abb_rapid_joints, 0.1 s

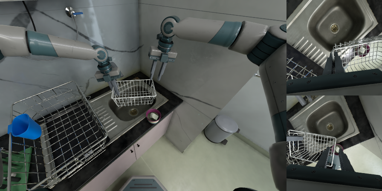R joints 103 27 -94 92 107 -83 59, 634 -70 1164, -1 17 -99, 8 -98 -17, 36. L joints 112 34 -124 99 115 -61 56, 612 171 1056, -6 -17 -98, 8 -98 16, 5. Torso joints 804. Base. Head 0 46. Camera 138 0 1530, 69 0 -72, 0 -100 0
T_ROB_R: MoveAbsJ [103.3,26.9,-94.4,91.6,106.6,-82.6,59.4], vmax, fine, tool0;
T_ROB_R: g_MoveTo 35.7;
T_ROB_L: MoveAbsJ [111.6,33.8,-124.2,98.6,115.1,-61.0,56.3], vmax, fine, tool0;
T_ROB_L: g_MoveTo 5.4;
Set_torso [804.1];
Set_base [0.0,0.0,0.0];
Set_head [-0.1,45.9];

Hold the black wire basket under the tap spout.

T_ROB_R: MoveAbsJ [103.2,26.7,-94.4,91.4,106.6,-82.6,59.5], vmax, fine, tool0;
T_ROB_L: MoveAbsJ [111.6,34.1,-124.1,98.6,115.3,-61.0,56.0], vmax, fine, tool0;
T_ROB_L: g_MoveTo 0.0;
Set_head [-0.2,45.9];
